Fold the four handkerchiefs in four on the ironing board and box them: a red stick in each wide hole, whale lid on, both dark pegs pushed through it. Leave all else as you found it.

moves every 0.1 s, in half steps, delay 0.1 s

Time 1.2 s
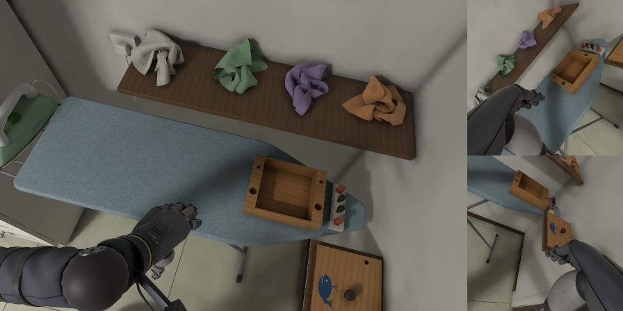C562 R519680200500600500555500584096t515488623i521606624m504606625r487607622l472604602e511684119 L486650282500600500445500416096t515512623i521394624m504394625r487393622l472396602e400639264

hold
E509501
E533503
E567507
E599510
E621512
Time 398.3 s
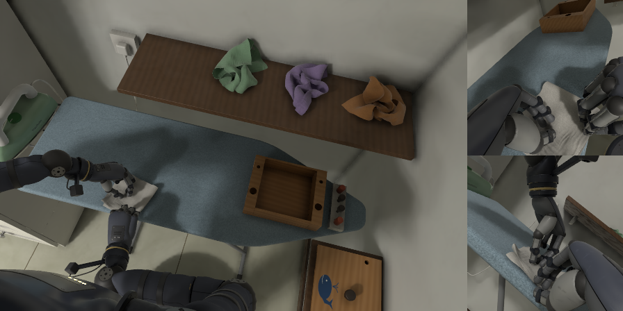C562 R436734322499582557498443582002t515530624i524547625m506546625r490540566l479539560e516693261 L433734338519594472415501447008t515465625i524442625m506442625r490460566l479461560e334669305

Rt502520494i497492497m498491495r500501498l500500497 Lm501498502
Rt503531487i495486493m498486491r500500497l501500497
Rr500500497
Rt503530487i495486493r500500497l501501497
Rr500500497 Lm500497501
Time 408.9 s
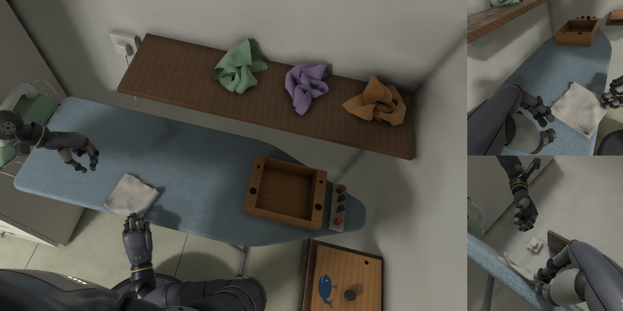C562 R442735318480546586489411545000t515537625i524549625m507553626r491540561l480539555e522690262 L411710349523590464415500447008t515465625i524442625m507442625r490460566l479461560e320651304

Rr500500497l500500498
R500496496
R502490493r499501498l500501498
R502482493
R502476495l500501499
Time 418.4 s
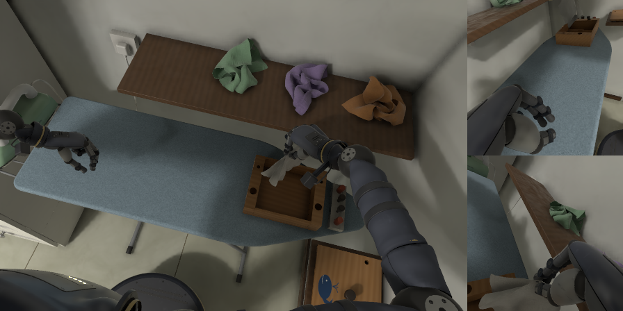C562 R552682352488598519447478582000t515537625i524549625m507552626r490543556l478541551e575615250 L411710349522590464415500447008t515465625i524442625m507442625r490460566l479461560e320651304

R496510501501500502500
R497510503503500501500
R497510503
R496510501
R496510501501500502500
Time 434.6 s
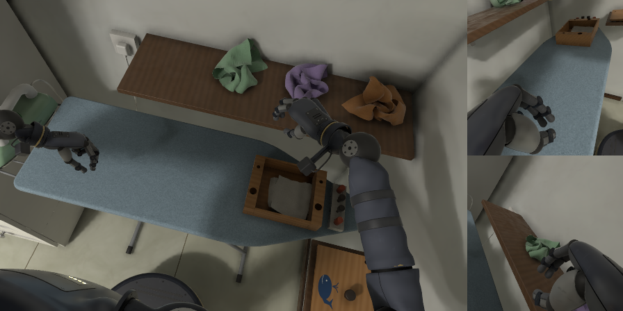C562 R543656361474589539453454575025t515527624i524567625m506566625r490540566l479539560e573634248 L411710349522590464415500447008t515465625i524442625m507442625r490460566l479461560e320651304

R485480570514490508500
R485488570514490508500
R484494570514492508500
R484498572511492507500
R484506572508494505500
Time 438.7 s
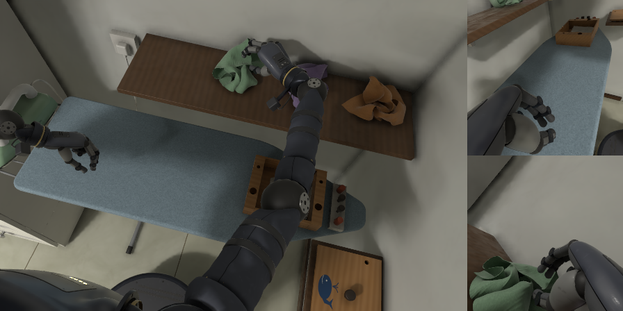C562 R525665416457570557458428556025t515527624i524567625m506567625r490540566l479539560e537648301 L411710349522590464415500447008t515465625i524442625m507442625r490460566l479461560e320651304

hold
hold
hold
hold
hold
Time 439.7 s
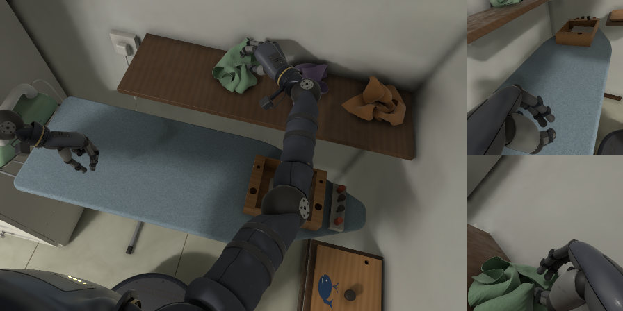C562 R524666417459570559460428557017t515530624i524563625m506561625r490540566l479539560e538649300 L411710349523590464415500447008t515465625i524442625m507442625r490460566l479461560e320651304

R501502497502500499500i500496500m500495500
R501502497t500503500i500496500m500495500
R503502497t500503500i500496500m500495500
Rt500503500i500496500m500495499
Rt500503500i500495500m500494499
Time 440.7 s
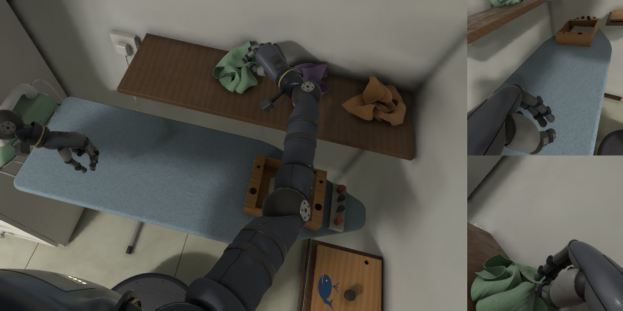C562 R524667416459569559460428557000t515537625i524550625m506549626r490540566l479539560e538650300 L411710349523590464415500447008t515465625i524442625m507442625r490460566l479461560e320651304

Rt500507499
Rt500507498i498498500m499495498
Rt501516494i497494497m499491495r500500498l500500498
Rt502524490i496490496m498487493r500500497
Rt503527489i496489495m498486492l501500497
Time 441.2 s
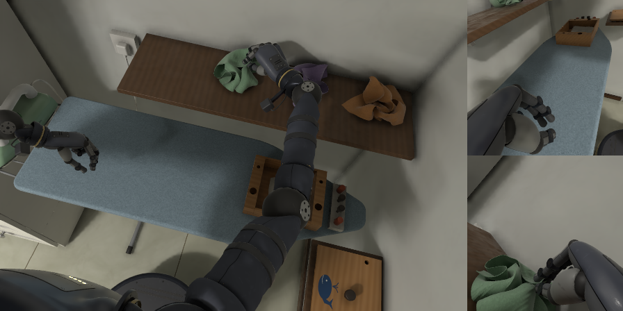C562 R524666416459569559460428557000t515537625i524548625m507549626r490540565l479539559e538650300 L411710349523590464415500447008t515465625i524442625m507442625r490460566l479461560e320651304

R500500500r500500497
Rr500500497l501501498
Rl500500498
Rr499500497l500500498
R499498498l500500498
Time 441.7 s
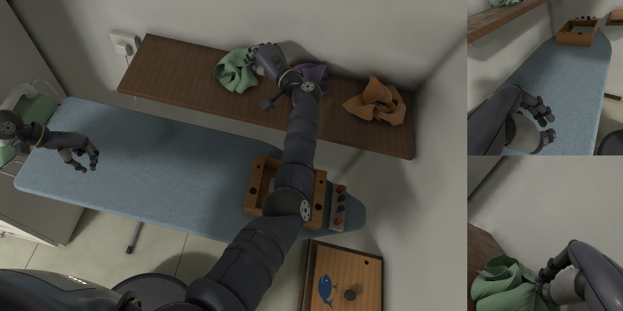C562 R524667416459569559460428557000t515538625i521548625m507549626r490540561l479540555e538650300 L411710349523590464415500447008t515465625i524442625m507442625r490460566l479461560e320651304

R495486498497500497500r500500497l500501498
R491474493492502496500r500501497l500501498
R485458489489504493500l500501498
R481454484488504492500l500501498
R476450481488506492500r500501499
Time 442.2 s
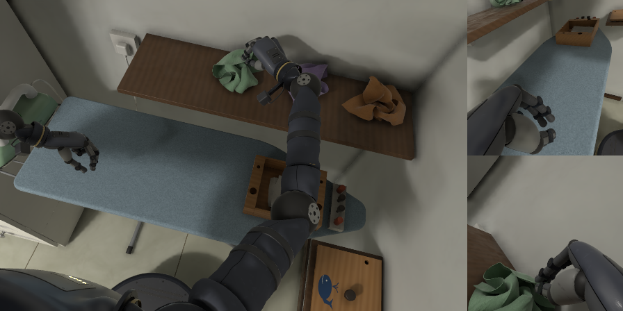C562 R521659414464575555458434562000t515538625i521549625m507549626r490541557l478541552e544647296 L411710349523590464415500447008t515465625i524442625m507442625r490460566l479461560e320651304

R475454477486506492500l500501499
R474456476487504494500r500502499
R473460474487504494500e533456486
R470462471489506493500
R470464471489506493500
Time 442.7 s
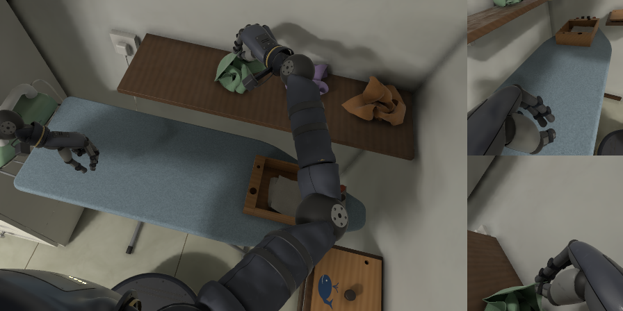C562 R514648407472583547457445572000t515538625i521549625m507549627r490543556l478542551e554637292 L411710349523590464415500447008t515465625i524442625m507442625r490460566l479461560e320651304

R476474475490504495500
R485484482492502496500
R493492492
hold
hold
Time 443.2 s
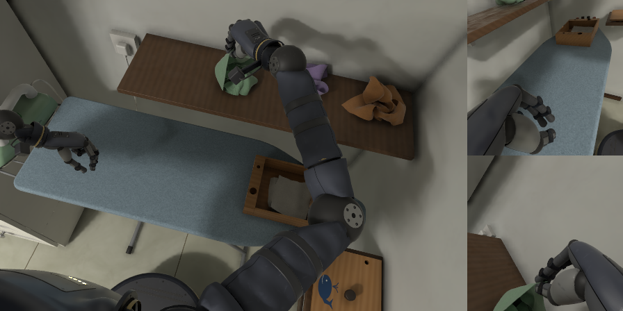C562 R511644403476587543457450575000t515538625i521549625m507549627r490543556l478542551e556632291 L411710349523590464415500447008t515465625i524442625m507442625r490460566l479461560e320651304

hold
R499500498
R496496495500502500500
R492490490
R486480484497504499500
R479474478495506498500
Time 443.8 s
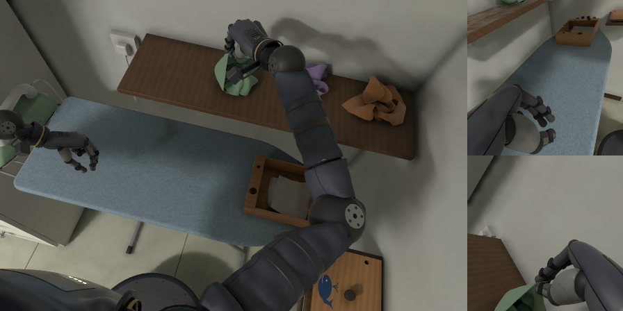C562 R510642401476587543458450576000t515538625i521549625m507549627r490543556l478542551e557631290 L411710349523590464415500447008t515465625i524442625m507442625r490460566l479461560e320651304

R473468474495508498500
R469468469495510498500
R468470465492510496500
R465474464492510496500
R465480464493510498500
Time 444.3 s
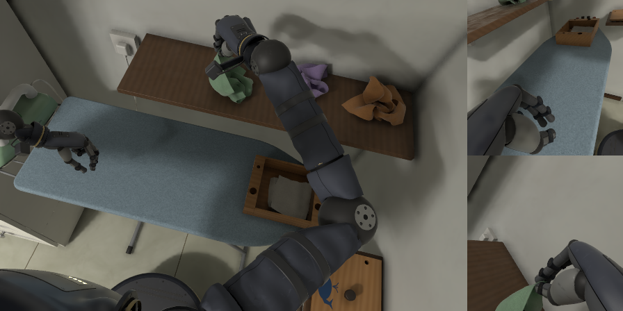C562 R502634393482590540464456582000t515538625i521549625m507549627r490543556l478542551e559625289 L411710349523590464415500447008t515465625i524442625m507442625r490460566l479461560e320651304

R464490462493510498500e505482496
R464496460492510496500
R463498458492508496500
R463500458492508496500
R464502460491510499500
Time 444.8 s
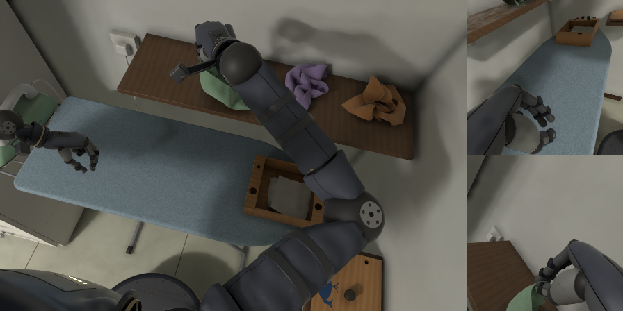C562 R492632382488593536470462588000t515538625i522549625m507549627r490543556l478542551e559621289 L411710349523590464415500447008t515465625i524442625m507442625r490460566l479461560e320651304

R464502460491510499500
R463502458492510496500
R463502458492508496500
R465502458493508498500
R467504457491510499500
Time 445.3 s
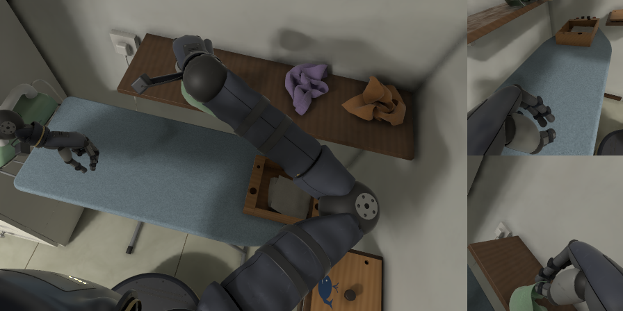C562 R483633371493595530478469593000t515538625i522549625m507549627r490543556l478542551e556620292 L411710349523590464415500447008t515465625i524442625m507442625r490460566l479461560e320651304

R467506457491510499500
R469508458490508497500e484486519
R469510458490508497500e484488519
R469514458491508499500e484488519
R469516458493508498500e482492520
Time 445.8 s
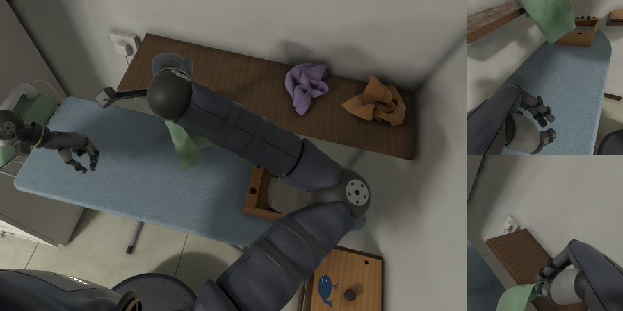C562 R474636359496597523486477596000t515538625i522549625m507549627r490543556l478542551e552617297 L411710349523590464415500447008t515465625i524442625m507442625r490460566l479461560e320651304

R471520457493508498500
R470522460491508499500
R473522463491508499500
R477520468494508500500
R482516475496506500500
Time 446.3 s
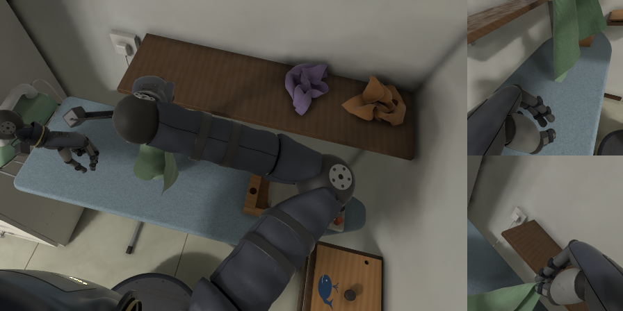C562 R466641348499599516493484598000t515538625i522549625m507549627r490543556l478542551e546617303 L411710349523590464415500447008t515465625i524442625m507442625r490460566l479461560e320652304

R487512481496504500500
R491508488
hold
R499500498
hold
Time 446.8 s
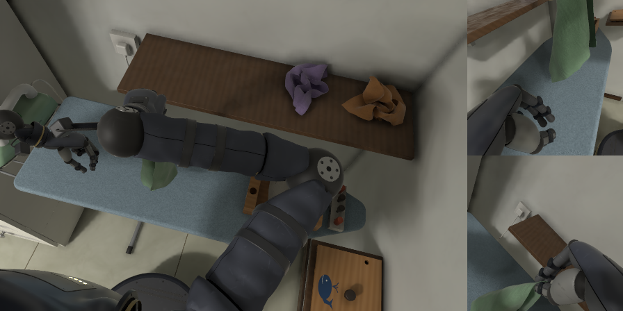C562 R464644344499599514496486599000t515538625i522550625m507549627r490543556l478542551e544618305 L411710349523590464415500447008t515465625i524442625m507442625r490460566l479461560e320652304

hold
hold
hold
hold
hold
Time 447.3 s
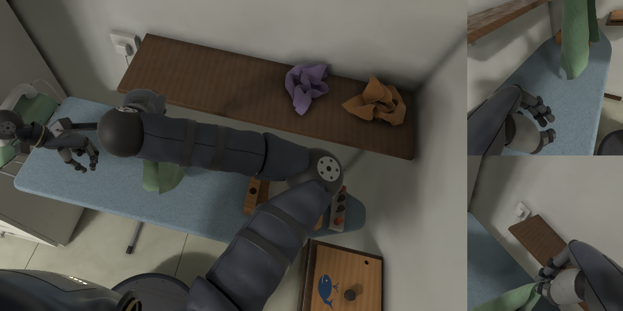C562 R464644344499599514496486599000t515538625i522550625m507549627r490543556l478542551e544618305 L411710349523590464415500447008t515465625i524442625m507442625r490460566l479461560e320652304

hold
hold
hold
hold
hold
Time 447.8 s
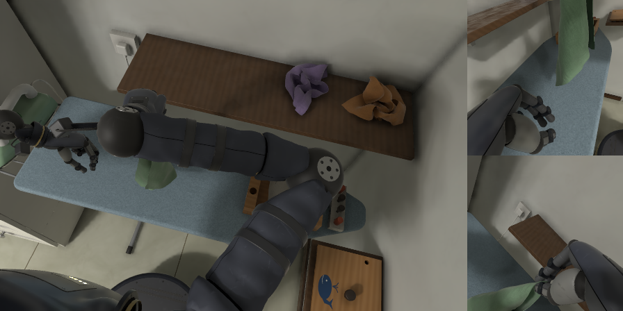C562 R464644344499599514496486599000t515538625i522550625m507549627r490543556l478542551e544618305 L411710349523590464415500447008t515465625i524442625m507442625r490460566l479461560e320652304

hold
hold
hold
hold
hold
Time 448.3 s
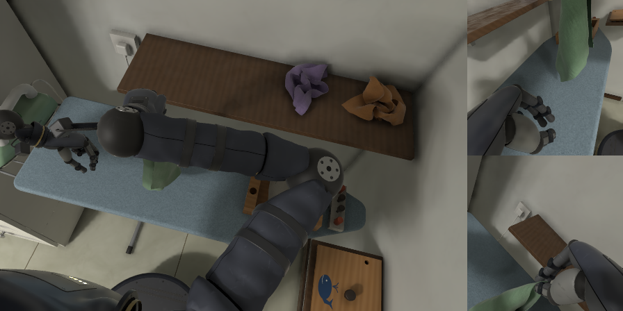C562 R464644344499599514496486599000t515538625i522550625m507549627r490543556l478542551e544618305 L411710349523590464415500447008t515465625i524442625m507442625r490460566l479461560e320652304

hold
hold
hold
hold
hold
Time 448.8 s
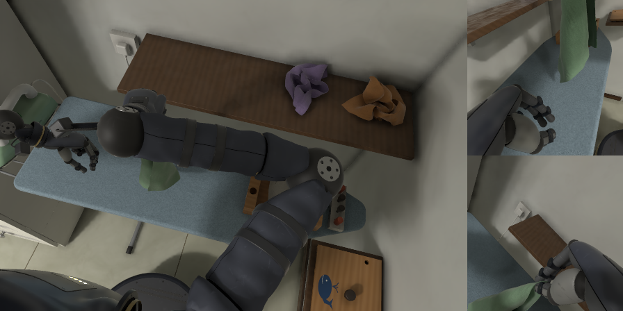C562 R464644344499599514496486599000t515538625i522550625m507549627r490543556l478542551e544618305 L411710349523590464415500447008t515465625i524442625m507442625r490460566l479461560e320652304

hold
hold
hold
hold
hold
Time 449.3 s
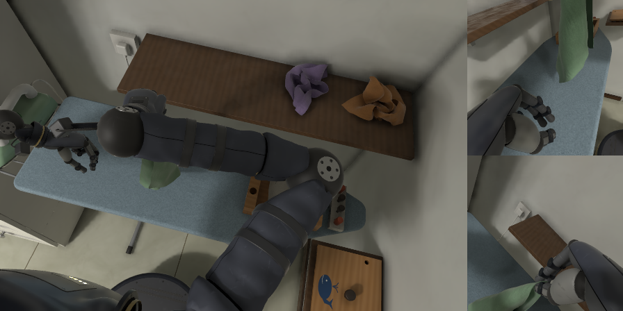C562 R464644344499599514496486599000t515538625i522550625m507549627r490543556l478542551e544618305 L411710349523590464415500447008t515465625i524442625m507442625r490460566l479461560e320652304

hold
hold
hold
hold
hold
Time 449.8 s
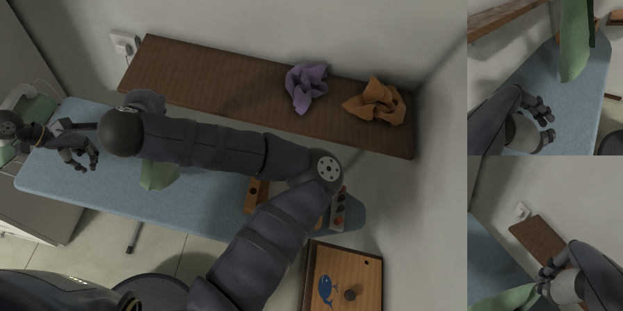C562 R464644344499599514496486599000t515538625i522550625m507549627r490543556l478542551e544618305 L411710349523590464415500447008t515465625i524442625m507442625r490460566l479461560e320652304

hold
hold
hold
hold
hold
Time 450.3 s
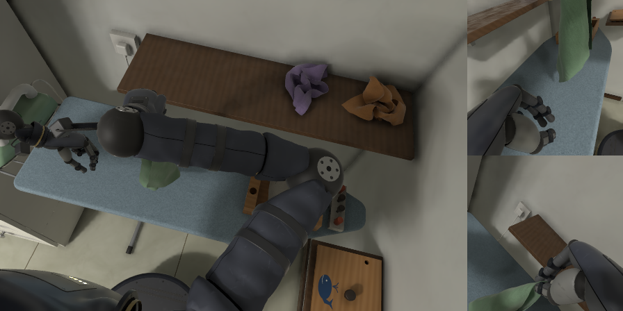C562 R464644344499599514496486599000t515538625i522550625m507549627r490543556l478542551e544618305 L411710349523590464415500447008t515465625i524442625m507442625r490460566l479461560e320652304

hold
hold
hold
hold
hold
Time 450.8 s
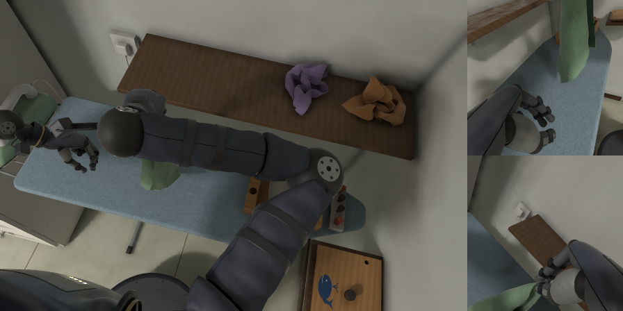C562 R464644344499599514496486599000t515538625i522550625m507549627r490543556l478542551e544618305 L411710349523590464415500447008t515465625i524442625m507442625r490460566l479461560e320652304

hold
hold
hold
hold
hold
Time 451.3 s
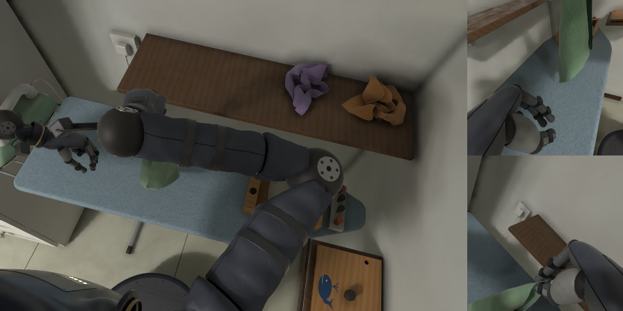C562 R464644344499599514496486599000t515538625i522550625m507549627r490543556l478542551e544618305 L411710349523590464415500447008t515465625i524442625m507442625r490460566l479461560e320652304

hold
hold
hold
hold
hold
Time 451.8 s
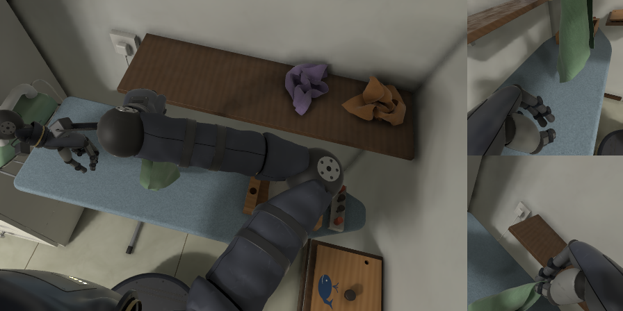C562 R464644344499599514496486599000t515538625i522550625m507549627r490543556l478542551e544618305 L411710349523590464415500447008t515465625i524442625m507442625r490460566l479461560e320652304

hold
hold
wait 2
R501498502500504500500 L500500500497494499500t500504500i500496500m500496500
R501498504499508498500 L500498500496490495500t500509500i500491500m500492500
R500498504499512498500 L501496502495484493500t500508500m500492500
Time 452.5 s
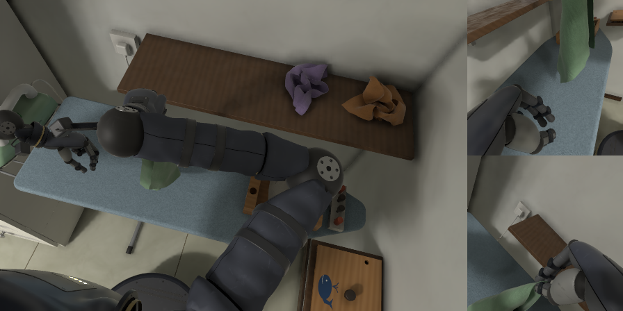C562 R464643344500599514498486599000t515538625i522550625m507549627r490543556l478542551e543617305 L411710349524590463417500445011t515466625i524440625m507440625r490460566l479461560e319651304

R498496507497514499500 L499496503493480492500
R499496509497514499500e483480511 L501494502492478490500
R501496508499516498500e485474510 L503494501491478488500
R501496508499516498500e485476510 L504494500489478489500
R501496508497516499500e486478509 L504494500489476489500
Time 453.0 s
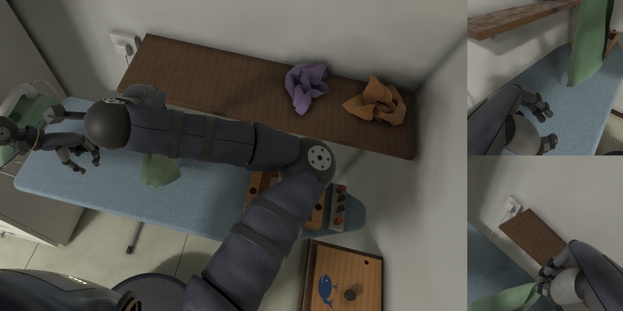C562 R464643347503599513511487599000t515539625i522550625m507549627r490543556l478542551e539613308 L412709350539584463429502430025t515473624i524433625m507433626r490460566l479461560e317650300

R499496509497516499500e482472509 L507492502491476488500
R499496509499518498500e482472509 L506494500491476488500
R499496509499518498500e480476510 L506494500491476488500
R499494509499516498500e486476507 L506492500490476491500
R501496508497516499500e485474506 L510492498490478491500
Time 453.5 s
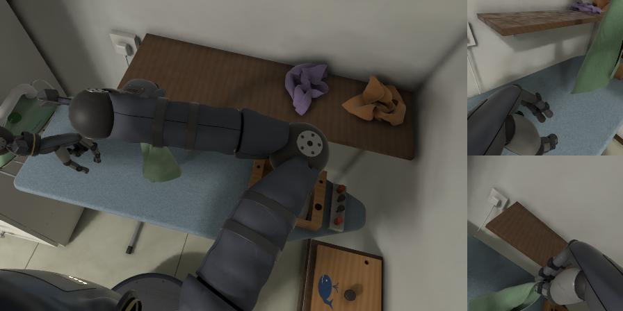C562 R464642349506599510527489596000t516539625i522550625m507549627r490543556l478542551e534606311 L414706350556576467447502415025t515473624i524433625m507433626r490460566l479461560e314648297

R502496510497516499500e485478506 L511494500491478488500
R502496510497516499500e485480506 L511494500493476488500
R500496511497516499500e481476505 L510494498496476489500
R499496509497518499500e479476506 L512494498498476488500
R499494509497518499500e479478506 L516492496499476485500
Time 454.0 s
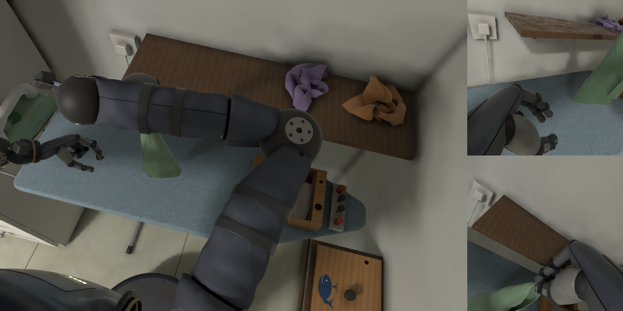C562 R464641352508599507541491591000t516539625i522550625m507549627r490543556l478542551e529599312 L418704350570568476467501406025t515473624i524433625m507433626r490460566l479461560e313649294

R501496508497516497500e476476505 L518492496499476485500
R500496511499516496500e478478504 L519492495498476488500
R500496511497516499500e478480504 L520492497498474488500
R501496508497518499500e480480503 L520492497499474485500
R502496510497518499500e482482503 L522494496499476485500
